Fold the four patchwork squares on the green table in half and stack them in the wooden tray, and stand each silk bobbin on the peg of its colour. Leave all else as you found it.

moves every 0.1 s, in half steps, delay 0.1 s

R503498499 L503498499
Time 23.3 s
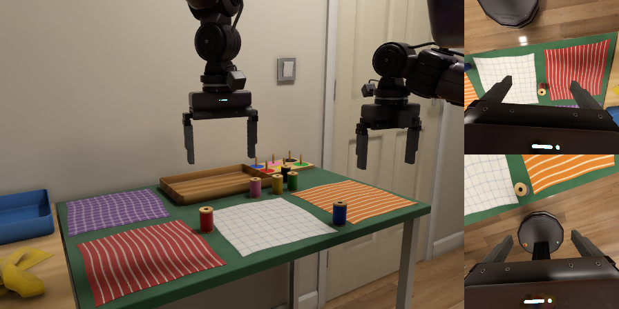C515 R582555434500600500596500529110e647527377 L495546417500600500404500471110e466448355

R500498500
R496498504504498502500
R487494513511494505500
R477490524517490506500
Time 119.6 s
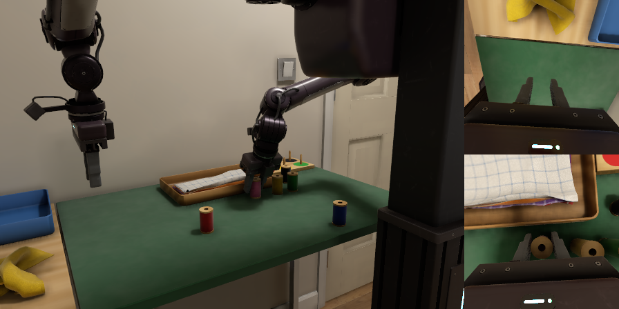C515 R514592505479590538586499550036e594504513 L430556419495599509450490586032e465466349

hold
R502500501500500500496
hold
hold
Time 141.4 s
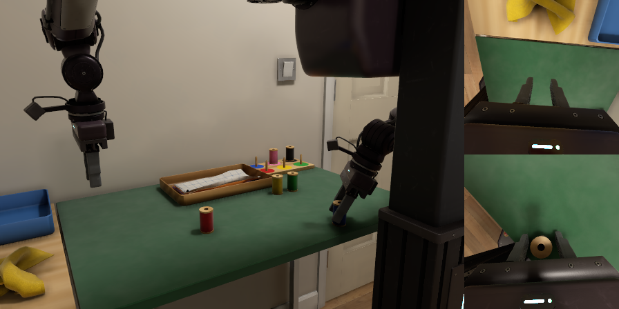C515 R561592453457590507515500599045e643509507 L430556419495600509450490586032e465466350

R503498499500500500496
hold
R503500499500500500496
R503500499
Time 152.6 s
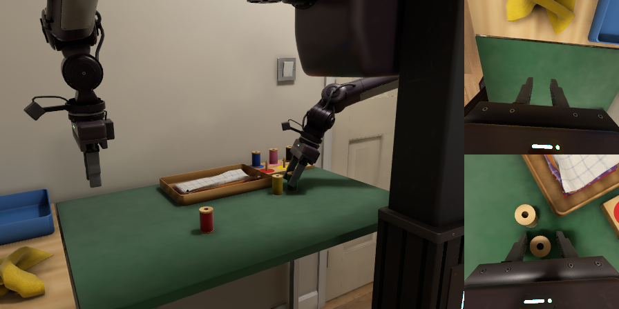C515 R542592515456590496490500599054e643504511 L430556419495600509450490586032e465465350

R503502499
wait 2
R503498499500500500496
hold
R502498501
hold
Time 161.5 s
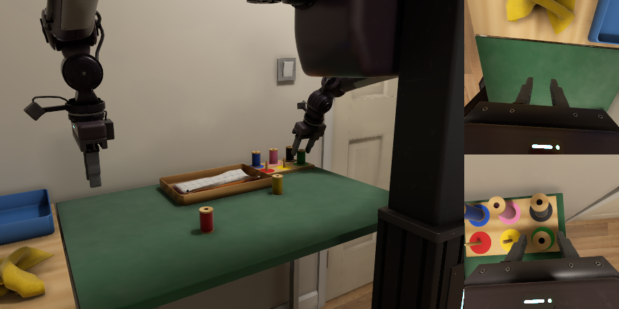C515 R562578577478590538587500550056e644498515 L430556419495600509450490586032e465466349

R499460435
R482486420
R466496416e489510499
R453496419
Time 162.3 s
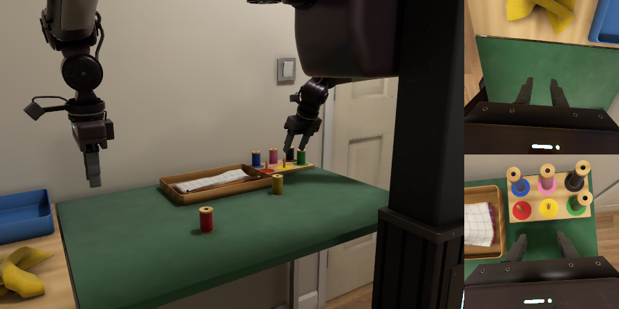C515 R547573544478590538587500550056e640503513 L430556419495600509450490586032e465466349

R455498420501500498500e445528497
R456502418e443528494
R458506419e444532488
R462514419e449534481
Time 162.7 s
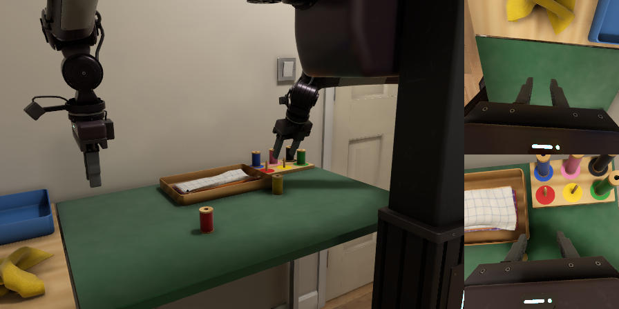C515 R537573526479590538587499550056e628510511 L430556419495599509450490586032e465466349

R466524420e453532479
R471540432e463522484
R484566461497500501500e483502498
R498576486e496488512
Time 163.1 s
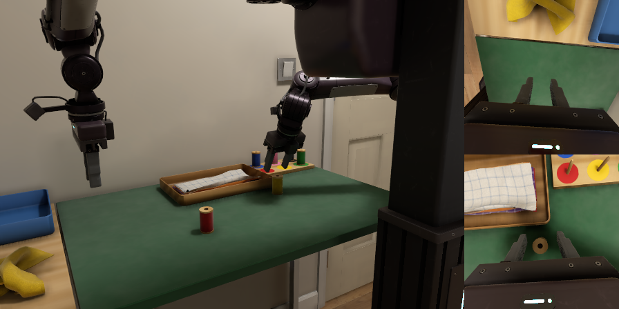C515 R530583512479590538587499550056e621514509 L430556419495599509450490586032e465466349

R504562500e496486512
R504538502502500501500
R502516501
hold
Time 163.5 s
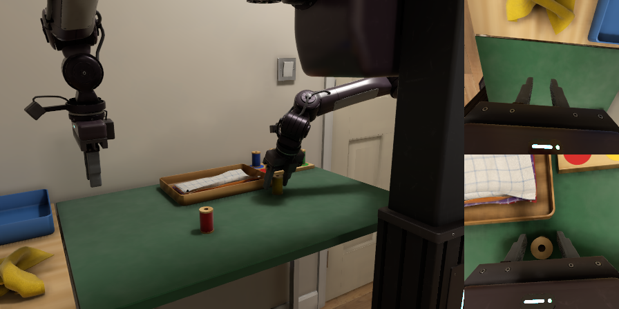C515 R531592512479590538587499550056e621513510 L430556419495599509450490586032e465466349

R503498499
hold
R504500500499500502496
hold
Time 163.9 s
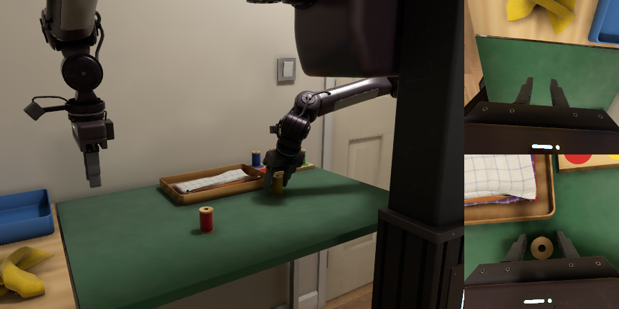C515 R531592512478590538587500550056e621512510 L430556419495599509450490586032e465466349

R503498499500500500500
R501498498500500500496
R501500498500500500496
R503500499500500500496
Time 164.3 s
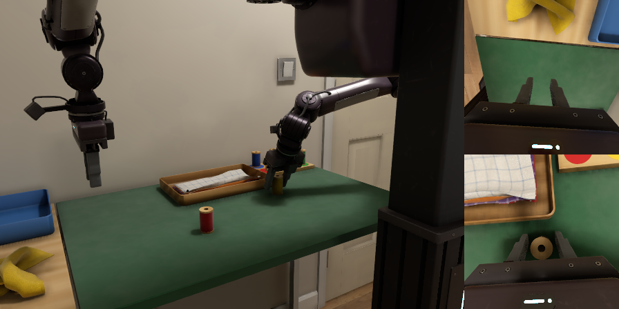C515 R531593512478590538587500550048e621512510 L430556419495599509450490586032e465466349

R503498499500500500496
R503498499500500500496
R503498499500500500496
R502498501500500500496
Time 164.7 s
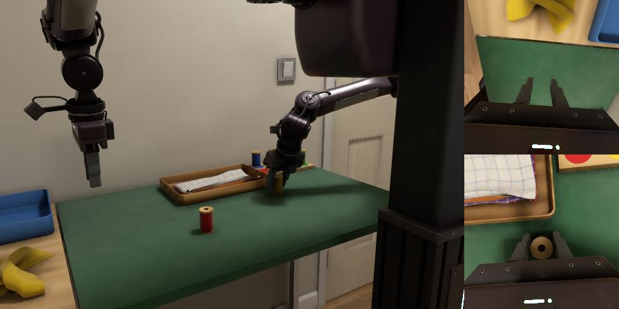C515 R531592512479590538587500550040e621513510 L430556419495599509450490586032e465466349

R502500501500500500496
R503500499500500500496
R503498499500500500496
R503498499500500500496
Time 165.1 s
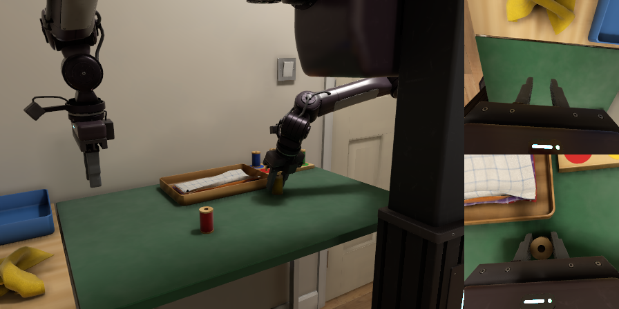C515 R531593512479590538587500550033e621513510 L430556419495599509450490586032e465466349

hold
hold
R501498498502500501496
hold
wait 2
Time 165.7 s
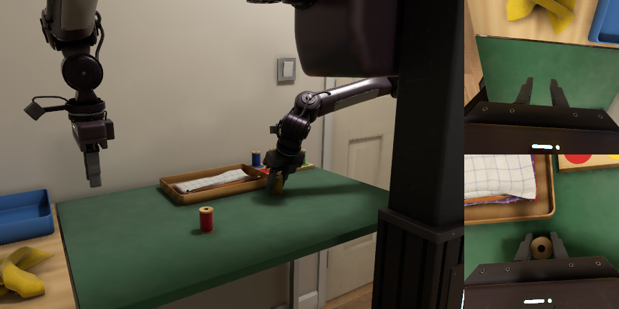C515 R531592512479590538587499550032e621513510 L430556419495599509450490586032e465466349

R504474502497500501500
R504448504
R510430516e506504496
R513424531
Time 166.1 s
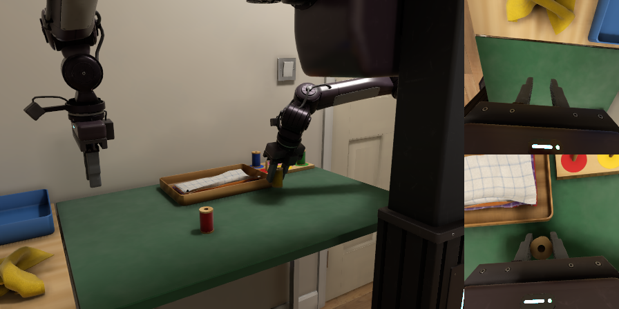C515 R531583513478590537587501550032e623513509 L430556419495599509450490586032e465466349

R518436558
R522456578
R523472588
R524484590
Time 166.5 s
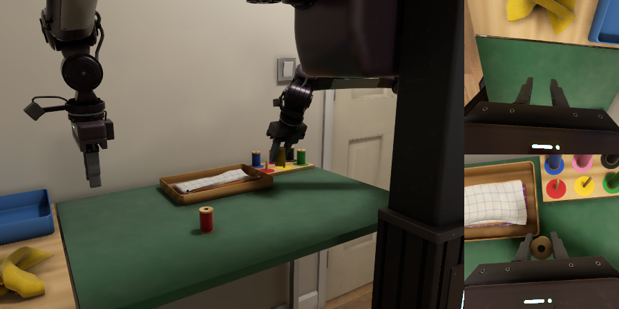C515 R535572529479590537587500550032e627510512 L430556419495600509450490586032e465466349

R525492593
R525498593e521468520
R523500592
R523500592502500501500
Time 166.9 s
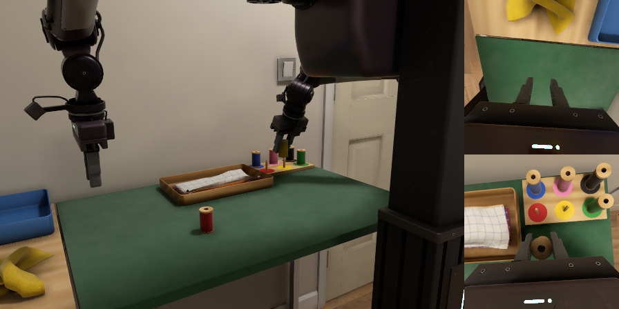C515 R540572550479590537587500550032e631503516 L430556419495599509450490586032e465466349

R522502591
R519506588
R514514567
R508518542
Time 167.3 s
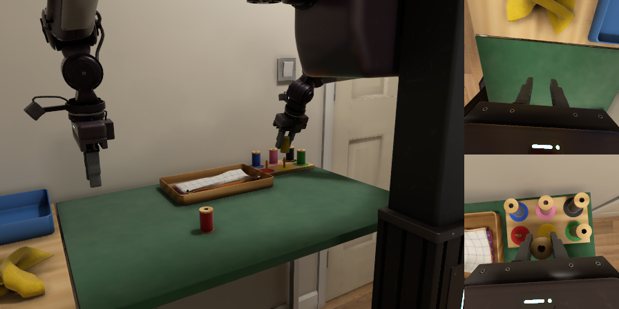C515 R544574568478590537587500550032e631501518 L430556419495600509450490586032e465466349

R505512518
hold
hold
R504500497
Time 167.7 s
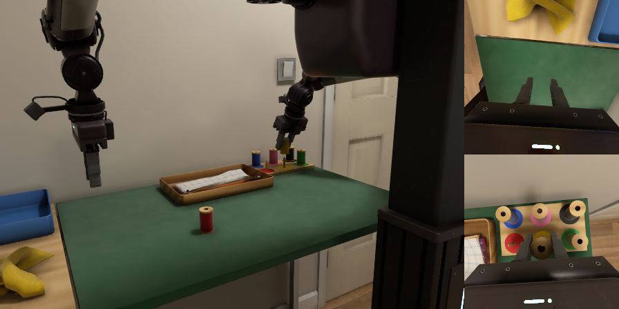C515 R544575571478590537587500550032e630501518 L430556419495599509450490586032e465466349

R501504498
R501508498
R501510498
R503510499
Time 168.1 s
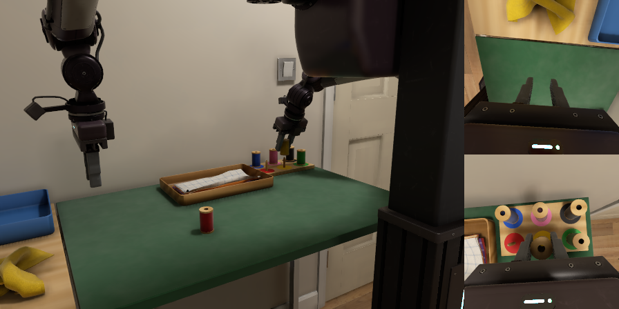C515 R544577570479590537587500550032e630501518 L430556419495600509450490586032e465466349

R504510497
R504510497
R503510499
R500510500
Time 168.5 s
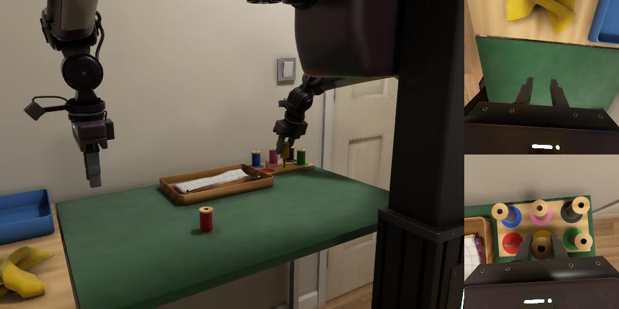C515 R544580570478590537587500550032e630502517 L430556419495599509450490586032e465466349

R503510499
R503510499
R503508499
R503508499
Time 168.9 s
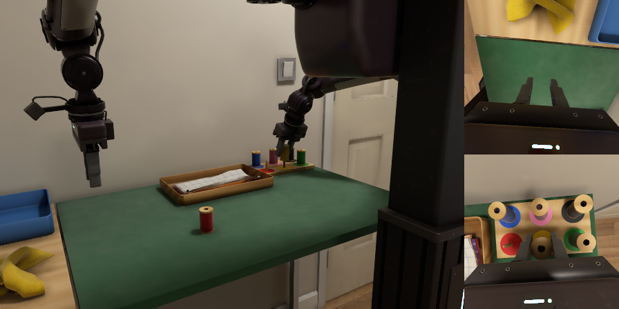C515 R544582570478590537587500550032e629503517 L430556419495599509450490586032e465466349

R503510499
R501510498
R501510498
R503510499
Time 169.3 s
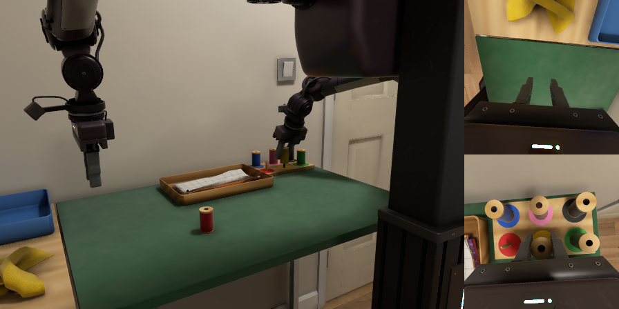C515 R543585570478590537587500550032e628504516 L430556419495599509450490586032e465466349

R504510497
R504510497
R503510499e494496504
R503510499
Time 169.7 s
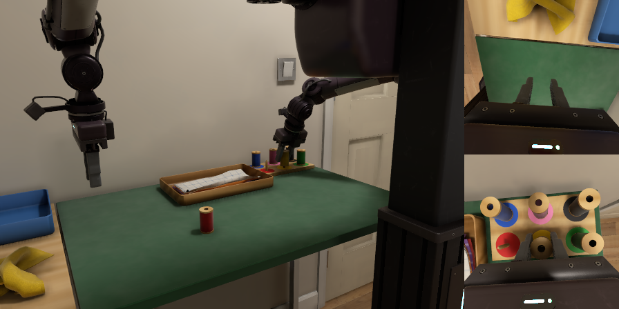C515 R544587570478590538587500550032e628504516 L430556419495599509450490586032e465466349

R503508499
R503508499
hold
hold
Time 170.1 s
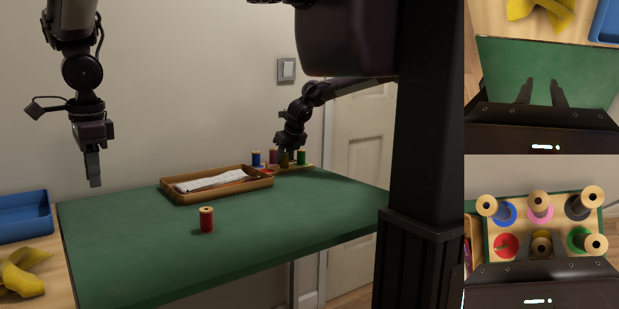C515 R544589570479590537587500550032e627504516 L430556419495599509450490586032e465466349

hold
hold
R503500499500500500524
hold
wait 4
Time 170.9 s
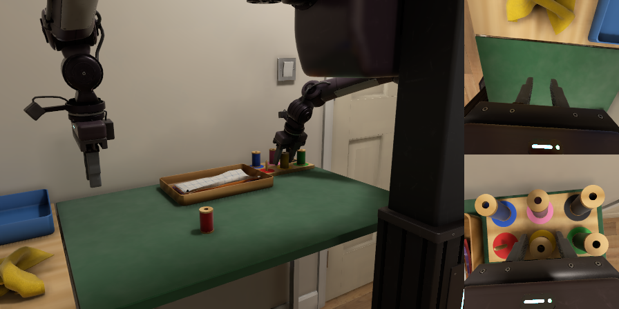C515 R544589570479590537587500550056e627504516 L430556419495600509450490586032e465466349

hold
hold
R504484496
R507462490
R512440479
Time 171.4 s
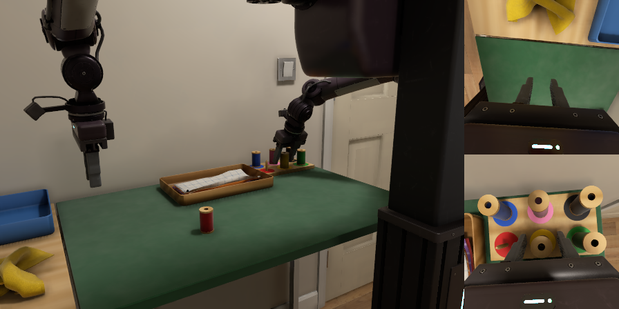C515 R544585569479590538587500550056e629503517 L430556419495600509450490586032e465466349

R520426465
R513436446500494500500
R492462422500482500500
R472484408500474500500e505500498
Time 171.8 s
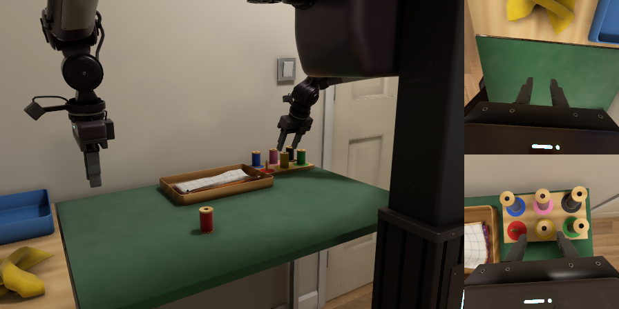C515 R545573558476590536583500555056e637501516 L431556419495599509450490586032e465466349

R460492406500470500500
R452494409499466502500
R448496412499466502500
R448496412500466500500
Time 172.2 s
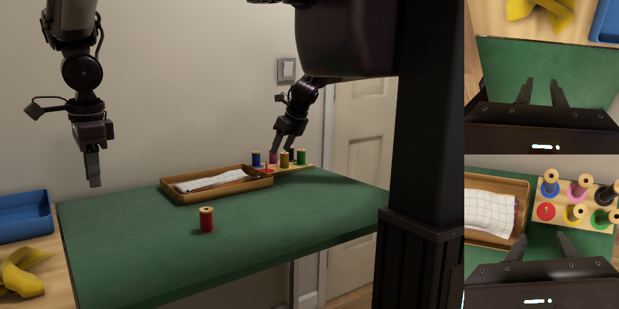C515 R535572538468590529568500574056e634503515 L430556419495600509450490586032e465466349

R449496410500466500500
R450498408500466500500e462510501
R452500409500468500500e457510501
R451498411500470500500e455512500
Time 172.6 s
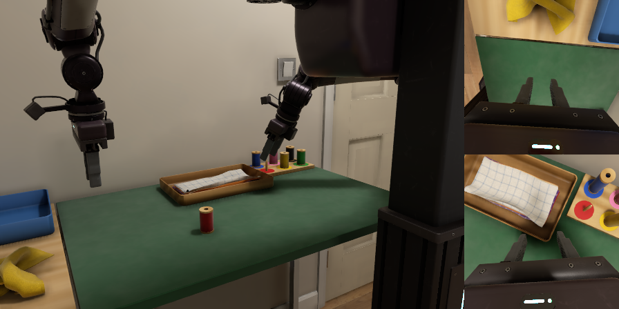C515 R523572518462590521547500588056e626506515 L430556419495599509450490586032e465466349

R452498409499470502500
R452498409499470502500
R453500410500470500500
R451500411500470500500
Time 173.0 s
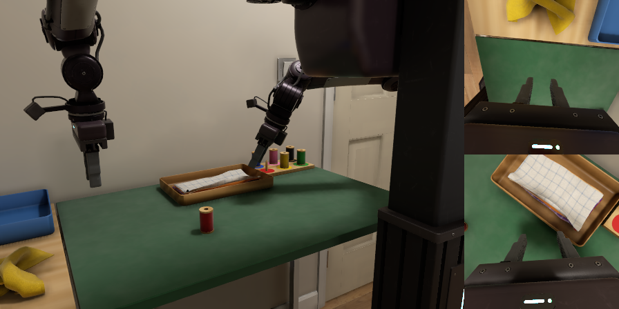C515 R512572498458590511526500597056e615509513 L430556419495599509450490586032e465466349

R450500412500470500500
R450500412500472500500e433504487
R451500411500472500500
R451500411499472502500
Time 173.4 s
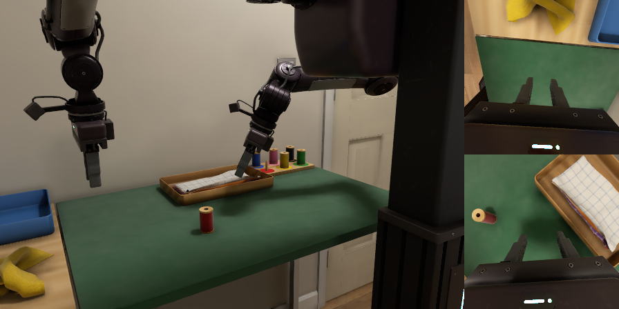C515 R500572479457590502504500600056e600511510 L430556419495600509450490586032e465466349

R451502411499472502500
R451504411500472500500
R452502412500474500500
R454508412499476502500
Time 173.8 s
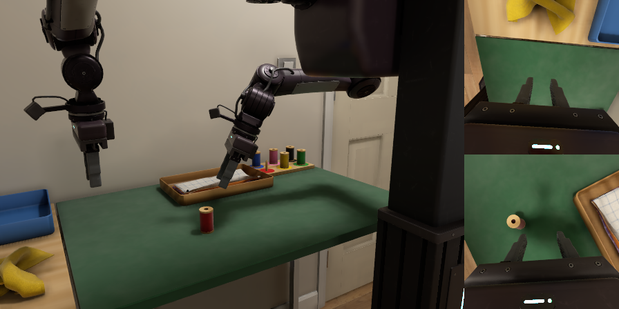C515 R489573459457590493483500598056e586512502 L430556419495600509450490586032e465466349

R455520415499478502500e435494456
R465542431500482500500
R481568462502490501500
R496576487
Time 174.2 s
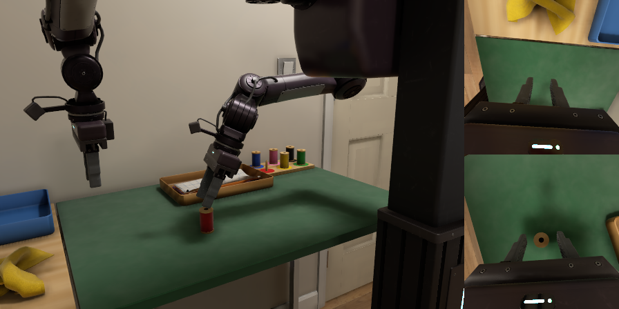C515 R481583445459590487470500595056e575512493 L430556419495599509450490586032e465466349

R503562499499500502500
R504536502
R504514500
R504502497
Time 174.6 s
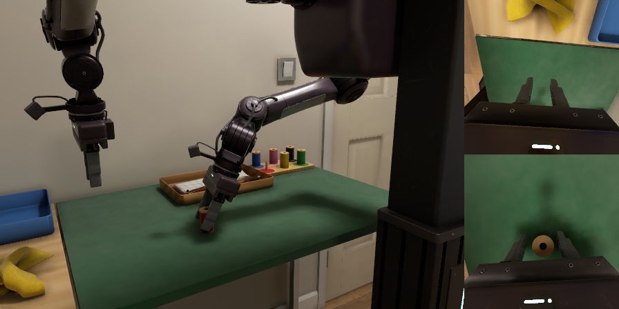C515 R481592444458590487470500595056e576514491 L431556419495599509450490586032e465466349

hold
hold
R504498502500500500496
hold
hold
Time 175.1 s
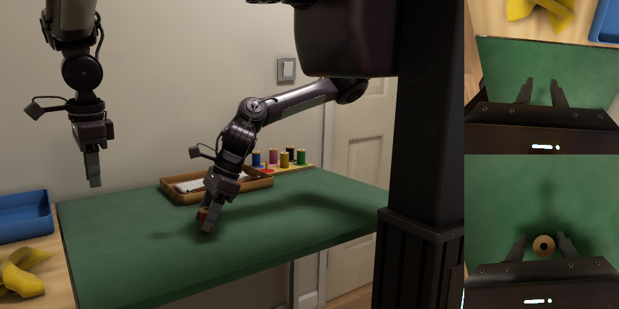C515 R481592445458590487470500595056e576514491 L430556419495599509450490586032e465466349

hold
hold
R503498499500500500496
hold
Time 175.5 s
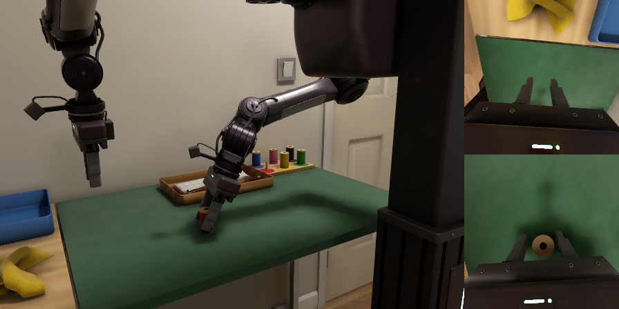C515 R481592445458590487470500595048e576514491 L430556419495599509450490586032e465466349

R503498499500500500496
hold
R501500498500500500496
hold
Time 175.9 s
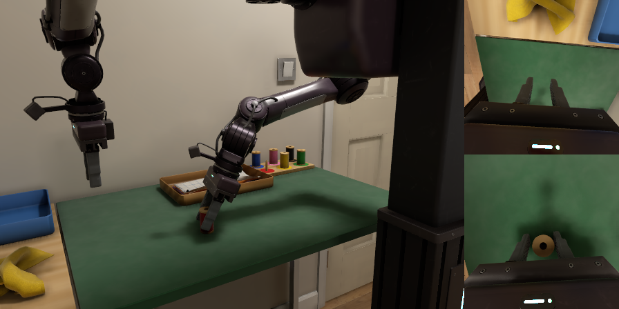C515 R481592445458590487470500595040e576514491 L430556419495599509450490586032e465466349

R503498499500500500496
hold
R503498499502500501496
hold
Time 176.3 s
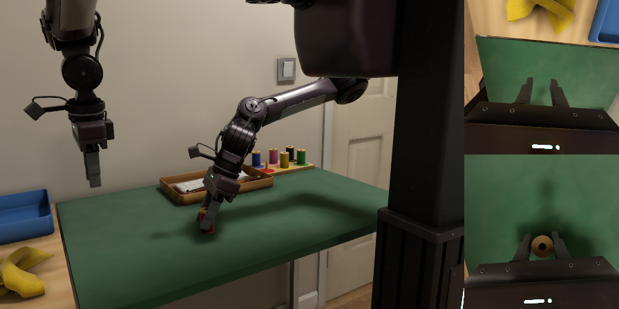C515 R481592445458590487470500595032e576514491 L430556419495599509450490586032e465466349

R503498499500500500496
hold
R503498499499500502496
hold
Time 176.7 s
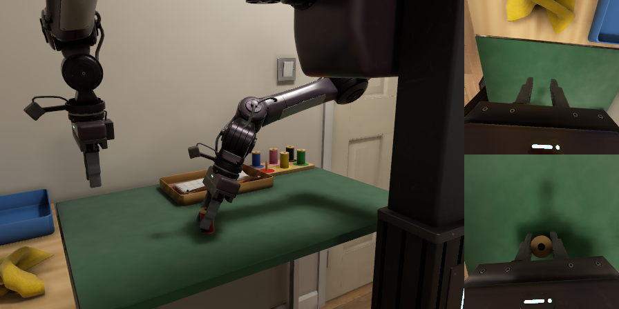C515 R481592444458590487470500595032e576514491 L430556419495599509450490586032e465466349

R503498499500500500500
hold
hold
hold
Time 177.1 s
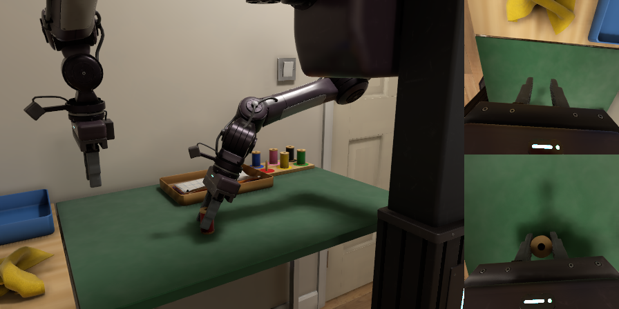C515 R481592444458590487470500595032e576514491 L430556419495599509450490586032e465466349

R504474504500502500500
R507448513500508500500e503488517
R517434533500516500500
R531436554500524500500
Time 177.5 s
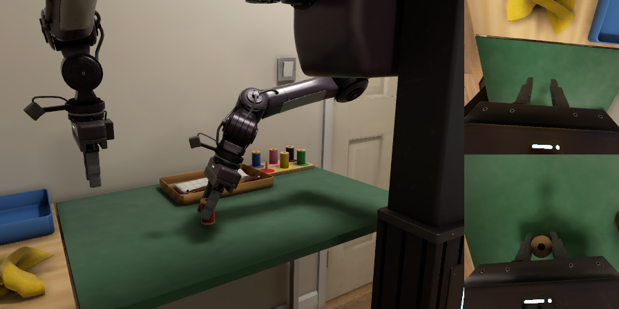C515 R482583448457590490476500597032e578512495 L430556419495599509450490586032e465465350

R543448571500526500500
R550462579500528500500
R554474585501528498500
R556480586501528498500e556496535
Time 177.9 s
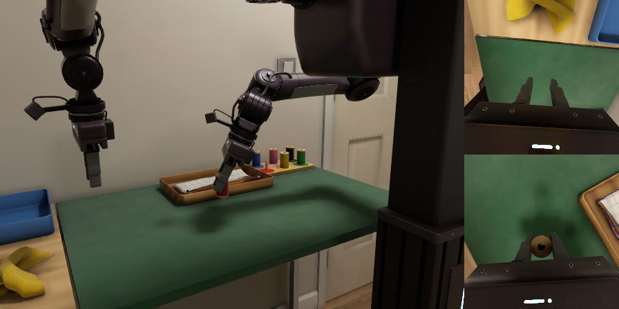C515 R492574465456590499497500600032e591513503 L431556419495600509450490586032e465465350

R553486587500528500500e557492533
R552488588500528500500e557494529
R551494590500528500500e555494523
R548496593500530500500
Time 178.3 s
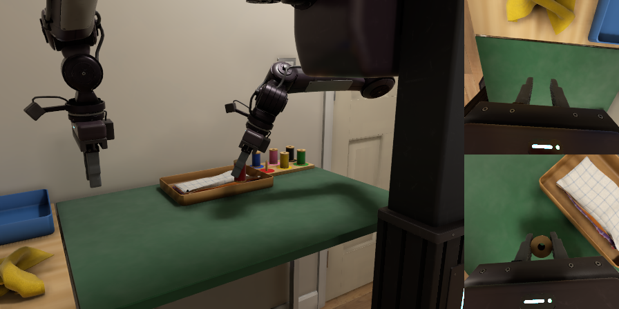C515 R504572485457590508518500598032e604512510 L430556419495600509450490586032e465466349

R545498594500532500500
R543500593500534500500
R543500593500534500500
R542500595502534501500
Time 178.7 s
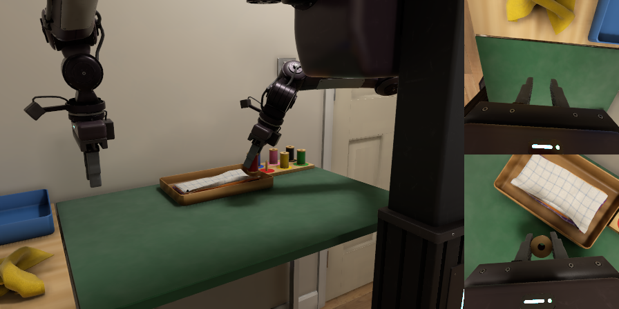C515 R513571505460590518542501591032e615510512 L430556419495599509450490586032e465466349

R540500596503534499500e528484512
R539498597500534500500
R536496598500534500500
R534500597500534500500
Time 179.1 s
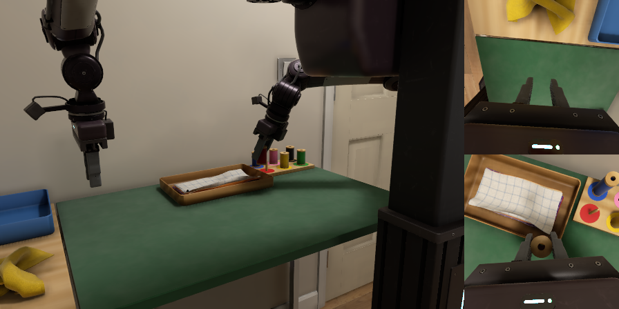C515 R521571527467590528564500577032e621508514 L430556419495600509450490586032e465465349

R530498597500532500500
R527500598500532500500
R520504599502530501500
R514508594502528501500e476486513
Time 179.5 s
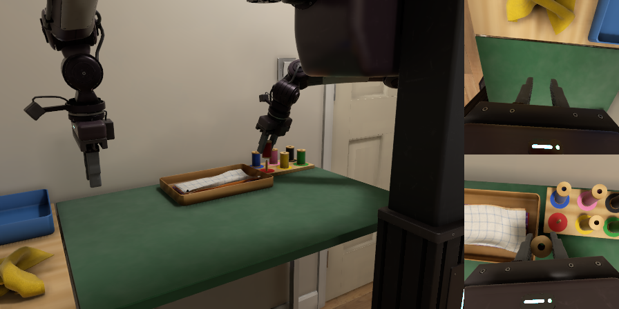C515 R526572549474590535581500559032e621506516 L430556419495599509450490586032e465465349

R508512573500520500500
R504516547500512500500
R504510520
R503502504
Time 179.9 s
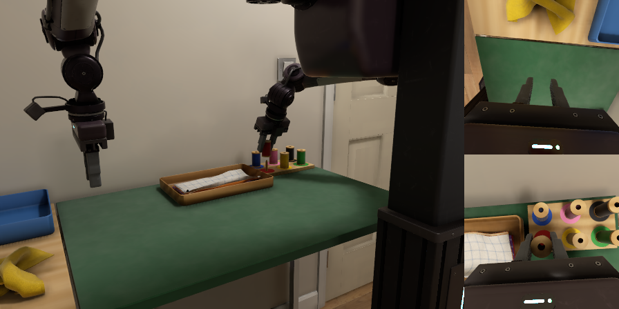C515 R527575561478590537587500550032e617504517 L430556419495600509450490586032e465466349

hold
hold
R503500499
R503504499
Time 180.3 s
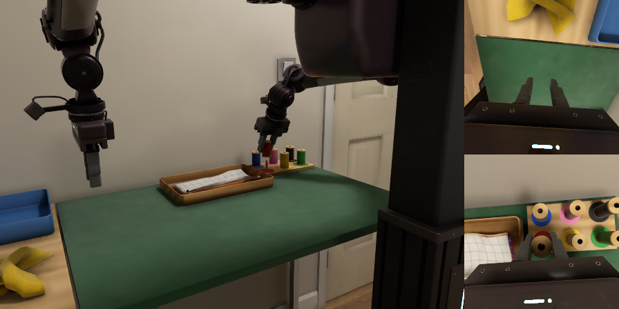C515 R527575561478590538587500550032e617504517 L430556419495599509450490586032e465466349

R504508497
R504510497
R504510497
R503510499
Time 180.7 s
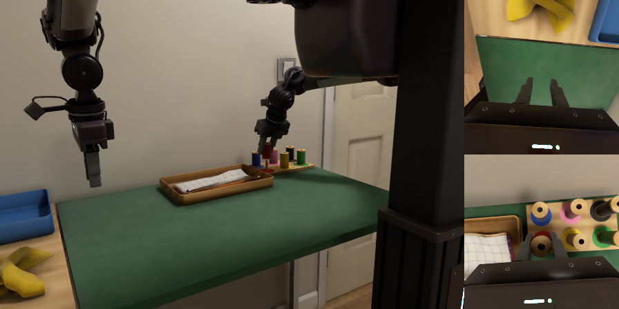C515 R527578561478590537586500550032e617505517 L430556419495599509450490586032e465466349

R503510499
R503510499
R503510499
R503508499
